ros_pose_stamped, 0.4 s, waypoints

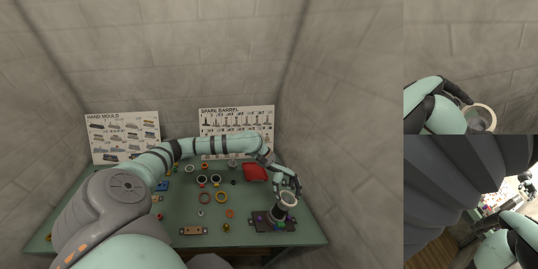R 155 -175 13, 24 27 -93, 51 78 36, 81, tips 13 -10 103, 18 89 104, 3 90 105. L 421 38 197, -50 -50 -71, -71 70 0, 30, tips 15 -10 105, 13 -68 105, 5 -38 52. Base. Head 45 36. Camera 91 62 638, 53 57 -63, 70 -71 -5
right_pose: {position: {x: 0.1547, y: -0.1751, z: 0.0126}, orientation: {x: 0.285, y: 0.941, z: 0.168, w: 0.077}}
right_gripper: {position: 0.0806}
right_thumb: {thumb_x: 0.0127, thumb_y: -0.0104, thumb_z: 0.1033}
right_index: {index_x: 0.0178, index_y: 0.0890, index_z: 0.1043}
right_middle: {middle_x: 0.0034, middle_y: 0.0896, middle_z: 0.1053}
left_pose: {position: {x: 0.4210, y: 0.0382, z: 0.1973}, orientation: {x: 0.357, y: -0.852, z: 0.147, w: 0.354}}
left_gripper: {position: 0.0297}
left_thumb: {thumb_x: 0.0150, thumb_y: -0.0104, thumb_z: 0.1047}
left_index: {index_x: 0.0126, index_y: -0.0676, index_z: 0.1053}
left_middle: {middle_x: 0.0053, middle_y: -0.0379, middle_z: 0.0522}
base: {forward: 0.0000, left: 0.0000, turn_left: 0.000}
head: {pan: 0.784, tilt: 0.628}

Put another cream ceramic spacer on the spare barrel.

right_pose: {position: {x: 0.1547, y: -0.1753, z: 0.0125}, orientation: {x: 0.285, y: 0.940, z: 0.169, w: 0.077}}
right_thumb: {thumb_x: 0.0126, thumb_y: -0.0103, thumb_z: 0.1033}
left_pose: {position: {x: 0.4209, y: 0.0376, z: 0.1694}, orientation: {x: 0.353, y: -0.854, z: 0.158, w: 0.349}}
left_gripper: {position: 0.0144}
left_thumb: {thumb_x: 0.0141, thumb_y: -0.0284, thumb_z: 0.1017}
left_index: {index_x: 0.0147, index_y: -0.0498, index_z: 0.1024}
left_middle: {middle_x: 0.0053, middle_y: -0.0379, middle_z: 0.0521}
head: {pan: 0.782, tilt: 0.628}
